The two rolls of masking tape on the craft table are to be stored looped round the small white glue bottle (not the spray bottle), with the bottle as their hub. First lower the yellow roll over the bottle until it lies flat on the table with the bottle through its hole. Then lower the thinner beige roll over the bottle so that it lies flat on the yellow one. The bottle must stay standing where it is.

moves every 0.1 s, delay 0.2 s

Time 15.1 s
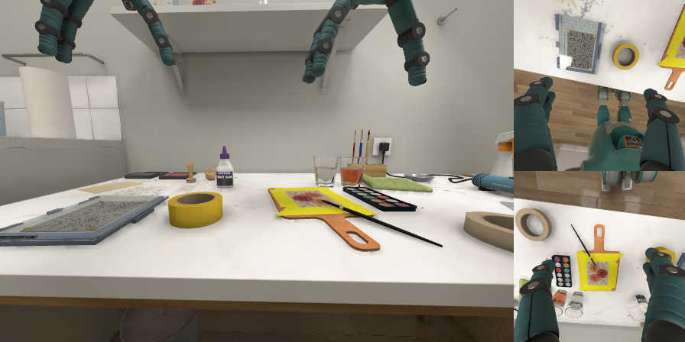C508 R538477313500600500401500487126t500425646i512574647m488574647e609432293 L450467322500600500599500514126t500575645i512426647m488426647e396426274

hold
R497500501501499500500 L497500499
R493500501502498501500 L492500498
R484502502503496502500 L483500495
R475505504505493503500 L474500492
R467509506508491504500 L468500491
R460513507510489505500 L467500490
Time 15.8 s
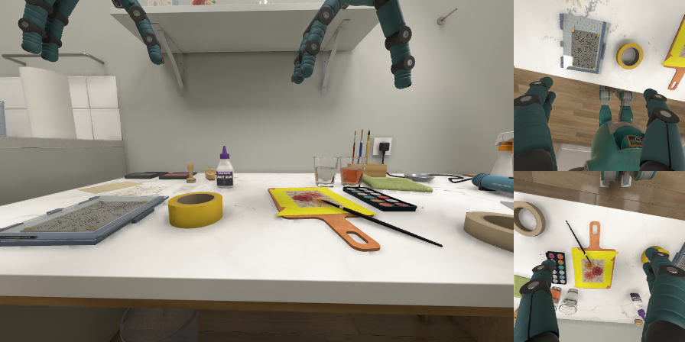C508 R533477314498600504402498482126t500425646i512574647m488574647e607432294 L444467320500600500599500514126t500575645i512426647m488426647e393427272

R457517508510487505500e476499516 L473500492
R457520508510486506500e476500515 L482500495
R458523507511487506500 L491500497
R459524507511487506500 L497500499
R460526508511487506500
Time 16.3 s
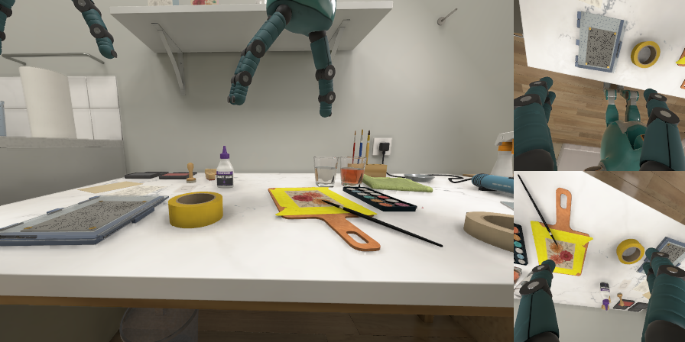C508 R508487319484596522410495457126t500425646i512574647m488574647e592432305 L430467316500600500599500514126t500575645i512426647m488426647e383431263

R461528508511487507500
R463530508511487507500e479515514
R465531508511487506500
R470530508510488505500
R477528507508490505500
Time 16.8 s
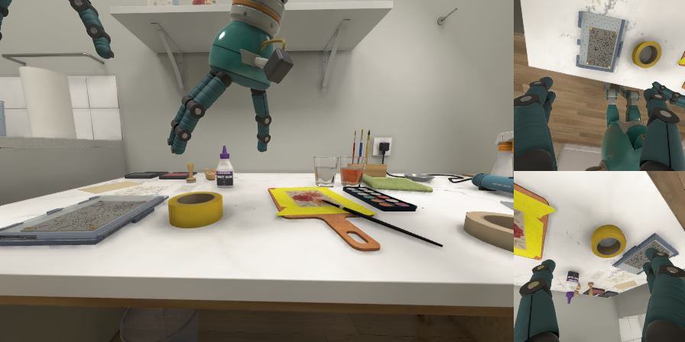C508 R486503323467588535424497435126t500425646i512574647m488574647e579440313 L430467316500600499599500514126t500575645i512426647m488426647e383431263

R486522506506493504500
R493514504504496502500
R497507502502498501500
R499503501501499501500
hold
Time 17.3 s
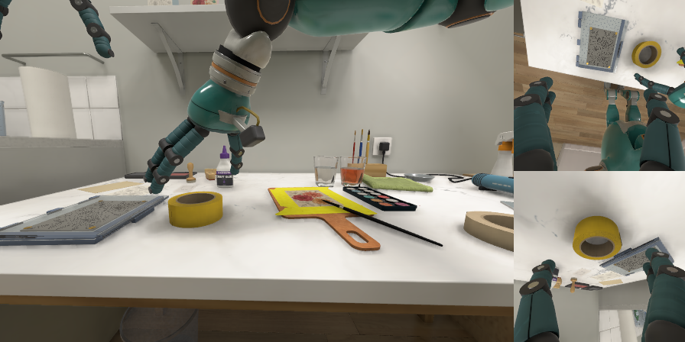C508 R476513321458582538433500426126t500425646i512574647m488574647e572448314 L428467311500600499599500514126t500575645i512426647m488426647e382431258

hold
hold
R499505502t500505500i500495500m500495500
R497511504
R494520506
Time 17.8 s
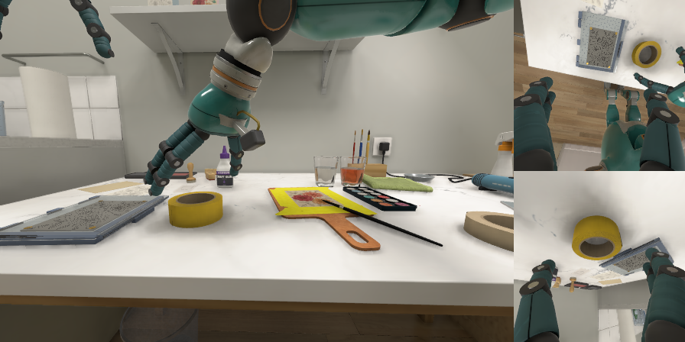C508 R476514322457582539433500426126t500426646i512573647m488573647e573449314 L428467311500600499599500514126t500575645i512426647m488426647e382431258

R492526508t500504500i500496500m500496500e489513505
R493526507e490514505 Le500497498
R494521506t500502501
R496516504t500512503i500491502m500491502
R498511503t500503500i500498500m500498500
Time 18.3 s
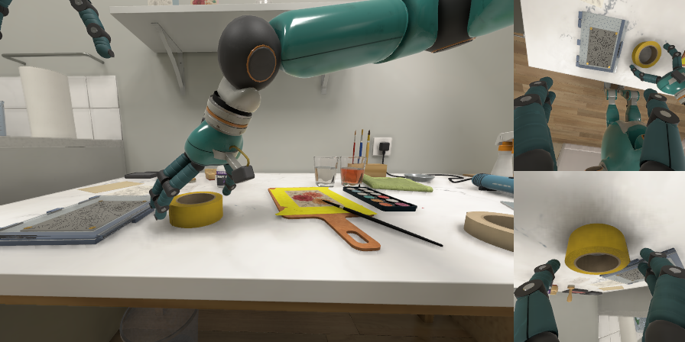C508 R473526325457582538433500426116t500433646i512566647m488566647e568456316 L428467311500600500599500514126t500575645i512426647m488426647e382430257

R499505501t500512502i500491502m500491502
Rt500498499i500501499m500501499
R500500500t500494498i500504498m500504498
Ri500506498m500506498
Rt500501498i500499499m500499499
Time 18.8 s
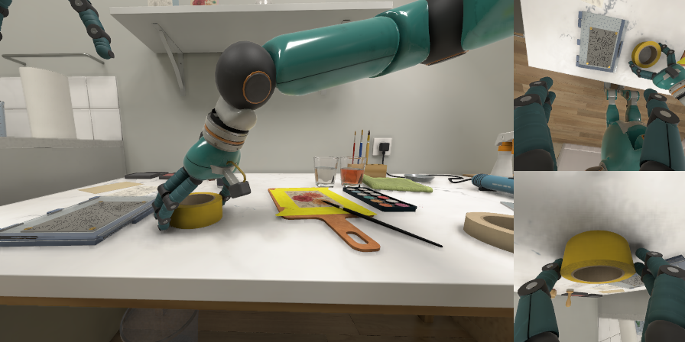C508 R474529330458582539433500426106t500438647i512561647m488561648e569458320 L430467316500600499599500514126t500575645i512426647m488426647e383430263

Rt500506499i500495500m500496500
Rt500507500m500495500
Rt500504500i500495500m500495500
Ri500495500m500495500
Ri500495500m500495500
Rt500501500i500495500m500495500
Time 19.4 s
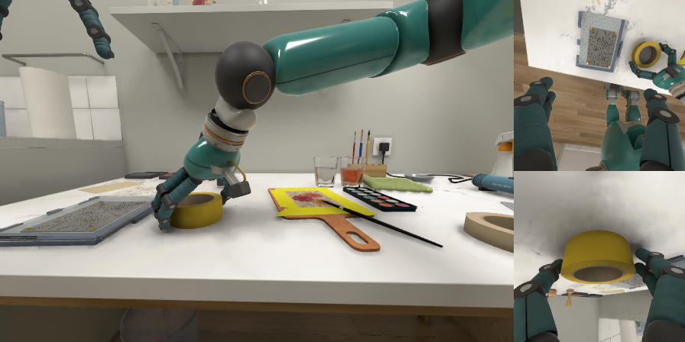C508 R474529330458582539433500426097t500442646i512556646m488556647e569458320 L430467316500600499599500514126t500575645i512426647m488426647e383430263

Rt500502500i500495500m500495500
Rt500503500i500495500m500495500
Rt500504500i500495500m500495500
Rt500499500i500499500m500499500
Rt500503500i500497500m500498500
Rt500507501i500495501m500495501
Rt500511501i500493501m500493501
hold
R500495500t500511500i500491500m500491500
R500489500
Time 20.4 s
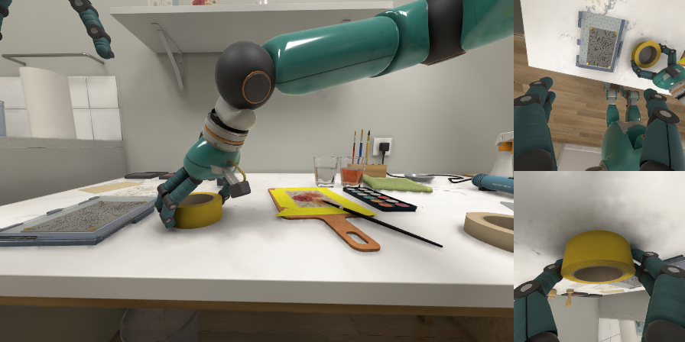C508 R474529330458582539433500426089t500445646i512551647m488550647e569458320 L430467316500600499599500514126t500575645i512426647m488426647e383430263

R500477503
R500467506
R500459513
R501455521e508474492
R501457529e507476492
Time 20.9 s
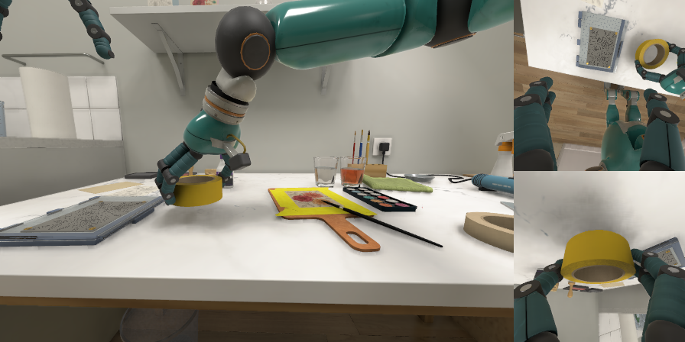C508 R474515334458582539433500426088t500445645i512550647m488550647e572450318 L430467316500600499599500514126t500575645i512426647m488426647e383430263

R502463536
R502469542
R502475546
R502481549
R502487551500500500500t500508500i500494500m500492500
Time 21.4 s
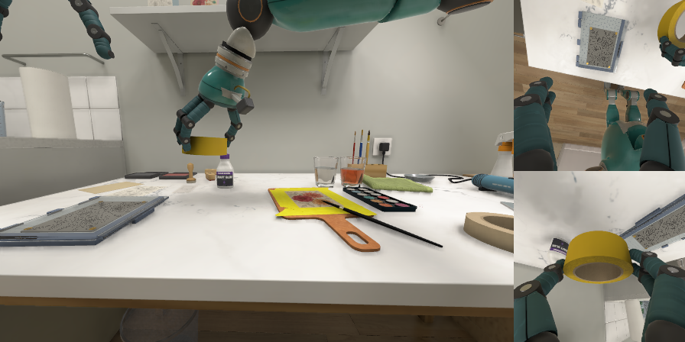C508 R475496354458582539432500426076t500451646i512544647m488545647e573443316 L430467316500600499599500514126t500575645i512426647m488426647e383430263

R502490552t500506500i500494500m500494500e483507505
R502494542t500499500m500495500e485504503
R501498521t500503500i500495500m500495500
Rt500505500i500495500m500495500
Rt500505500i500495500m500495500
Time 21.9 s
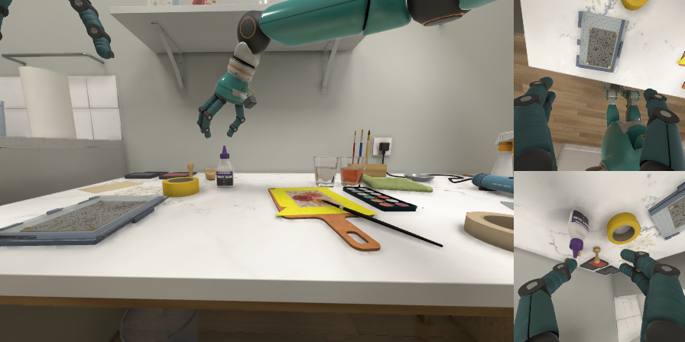C508 R476491376458582538433500426063t500457646i512537647m488537647e567446318 L430467316500600499599500514126t500575645i512426647m488426647e383430262

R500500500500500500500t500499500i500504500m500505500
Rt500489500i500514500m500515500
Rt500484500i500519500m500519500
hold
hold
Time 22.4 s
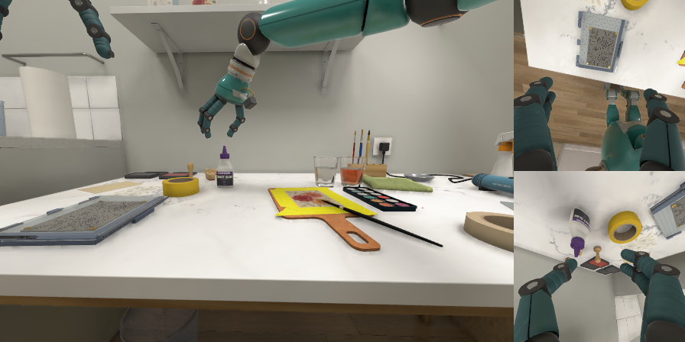C508 R476491376458582538433500426076t500453646i512545647m488546647e567446318 L430467316500600499599500514126t500575645i512426647m488426647e383430263

hold
hold
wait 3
R496500499500501500500t500494500i500506500m500506500
R490500497500503500500t500488500i500514500m500515500
R481501493500505500500t500480500i500520500m500520500
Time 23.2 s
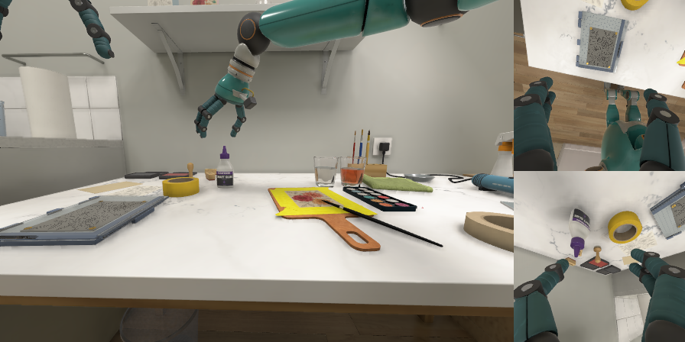C508 R476491376458582539432500426092t500445646i512554647m488554647e566446318 L430467316500600499599500514126t500575645i512426647m488426647e383430263

R473504489500507500500
R466509486500510500500
R461516485500512500500e460498497
R464528487500512500500e459504497
R472535491501512500500e466510497
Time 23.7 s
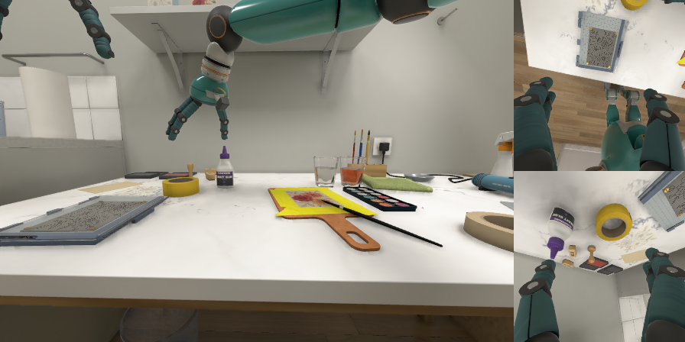C508 R460495370464582544422500438126t500425646i512574647m488574647e551445318 L430467316500600499599500514126t500575645i512426647m488426647e383430263

R483535496501510500500
R490530499500508500500
R495522501500506500500
R498513501500503500500
R500506501
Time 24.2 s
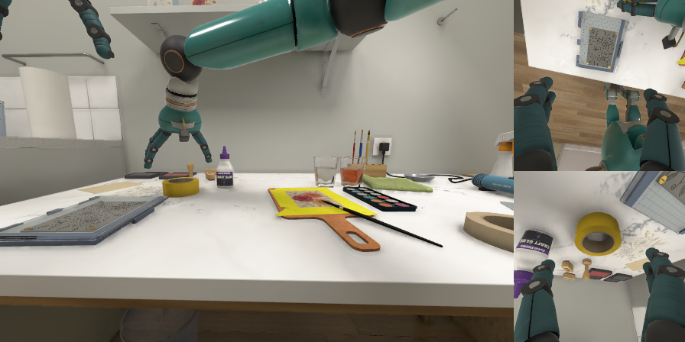C508 R451511368473582550412500452126t500425646i512574647m488574647e539451317 L430467316500600499599500514126t500575645i512426647m488426647e383430263

R501503500500501500500
R500501500
hold
hold
hold
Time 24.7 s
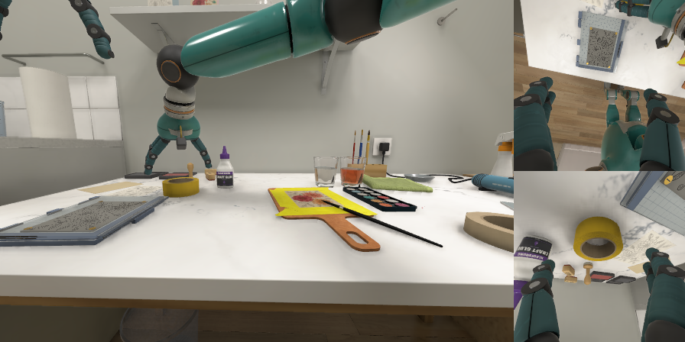C508 R451514369474582551411500454126t500425646i512574647m488574647e537453317 L430467316500600499599500514126t500575645i512426647m488426647e383430263

R499504502t500505500i500495500m500495500
R498510504
R496520507
R494526510t500503499i500496499m500497499
R493526510t500503500m500497500e489517498
R495521508i500499500m500499500e490513498
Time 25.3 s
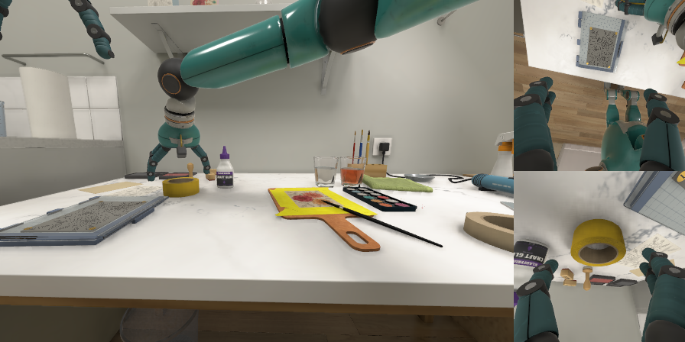C508 R449521372474582551411500454121t500430646i512568647m488568647e534459317 L430467316500600499599500514126t500575645i512426647m488426647e383430263

R497515505t500503501i500498501m500498501e493511499
R498510503t500502500i500499500m500499500e497507499
R499505501t500501500i500497500m500498500
R500502500t500505501i500495501m500496501
Rt500499500i500501500m500502500
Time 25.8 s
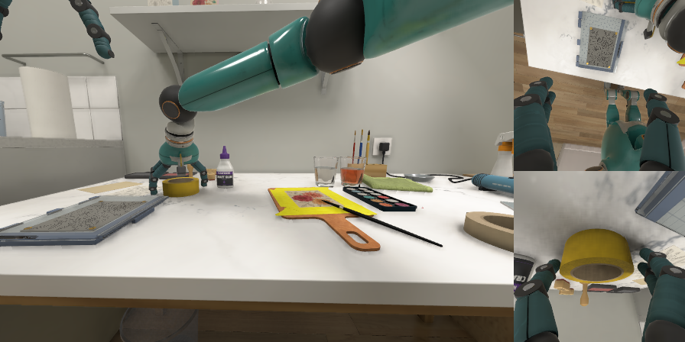C508 R448529374474582551411500454114t500434646i512564647m488565647e531464316 L430467316500600499599500514126t500575645i512426647m488426647e383430263

Rt500499499m500501499
Rt500501499i500498499m500498499
Rt500504499m500497499
Rt500505500i500496500m500496500
Rt500504500i500495500m500495500
Ri500495500m500495500
Rt500502500i500495500m500495500
Rt500502500i500495500m500495500
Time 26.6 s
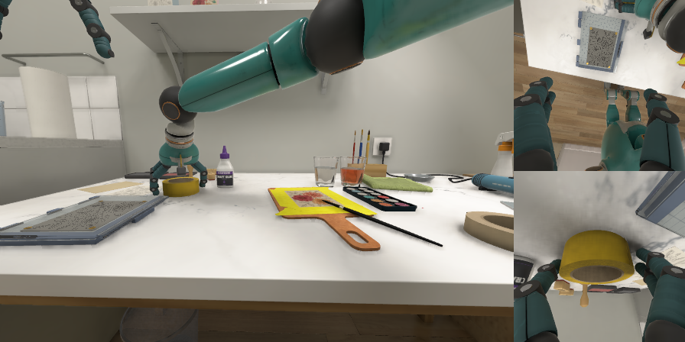C508 R445529370473582551412500453100t500440646i512557647m488558647e528464312 L428467311500600499599500514126t500575645i512426647m488426647e382430258

Rt500503500i500495500m500495500
Rt500503500i500495500m500495500
Rt500504500i500495500m500495500
Rt500504500i500495500m500495500
Rt500499500i500500501m500495500
Rt500502500i500498500m500499500
Rt500506500i500495500m500497500
Rt500511501i500493500m500495500
Ri500493500m500493500
R500499500t500511500i500491500m500491500
R500496500t500511500
R500490500
